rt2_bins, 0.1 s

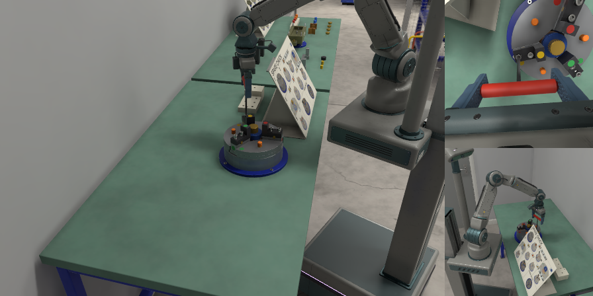R 436 336 1075, 0 0 -100, -71 71 0, 95. Base. Camera -357 1366 1679, 56 -62 -55, -76 -65 -4

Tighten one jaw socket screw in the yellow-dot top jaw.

0 127 128 134 128 128 152 57 128 128 128
